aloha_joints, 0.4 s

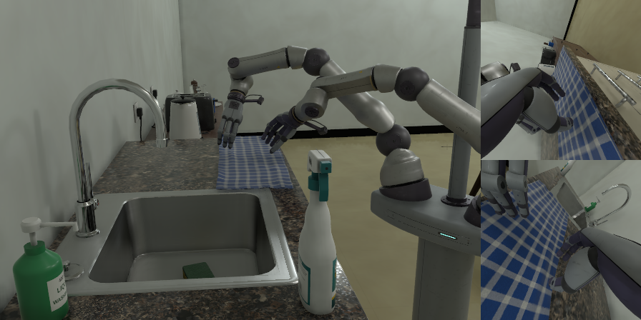R joints 49 24 62 31 74 -112, 404 -621 964, 23 -12 -97, 66 75 6, 49, tips 17 19 137, 25 84 138, 6 84 138, -15 84 134. L joints -68 67 55 29 25 -88, 317 -486 963, 43 -42 -80, 54 83 -15, 49, tips 17 -19 137, 25 -84 138, 6 -84 138, -15 -85 134. Camera 1336 766 1387, -55 -78 -28, -81 58 -3
[-1.182, 1.177, 0.960, 0.507, 0.438, -1.540, 0.47, 0.017, -0.019, 0.137, 0.025, -0.084, 0.138, 0.006, -0.084, 0.138, -0.015, -0.085, 0.134, 0.852, 0.428, 1.084, 0.535, 1.296, -1.953, 0.46, 0.017, 0.019, 0.137, 0.025, 0.084, 0.138, 0.006, 0.084, 0.138, -0.015, 0.084, 0.134]

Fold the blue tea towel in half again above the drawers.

[-1.208, 1.219, 0.917, 0.589, 0.439, -1.732, 0.47, 0.017, -0.018, 0.137, 0.025, -0.084, 0.138, 0.005, -0.084, 0.138, -0.015, -0.085, 0.134, 0.806, 0.448, 1.094, 0.546, 1.317, -2.076, 0.47, 0.017, 0.018, 0.137, 0.025, 0.084, 0.138, 0.005, 0.085, 0.138, -0.015, 0.085, 0.134]
